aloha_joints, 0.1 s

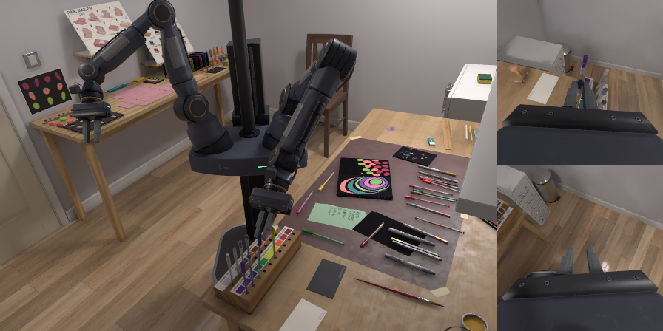R joints 46 -13 -11 113 27 48 -79, 313 -480 347, 60 2 -80, 3 -100 0, 24. L joints 6 47 15 110 10 -29 -43, 606 84 184, 79 -29 -54, -34 -94 0, 10. Torso joints 538. Base. Camera 1304 171 820, -85 -12 -51, -8 99 -10
[0.100, 0.822, 0.257, 1.917, 0.183, -0.508, -0.744, 0.09, 0.801, -0.224, -0.201, 1.977, 0.475, 0.830, -1.385, 0.22, 0.538, 0.000, 0.000, 0.000]

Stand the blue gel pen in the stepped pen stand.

[0.003, 0.809, 0.166, 1.849, 0.311, -0.380, -0.796, 0.00, 0.801, -0.224, -0.201, 1.977, 0.475, 0.830, -1.385, 0.22, 0.538, 0.000, 0.000, 0.000]
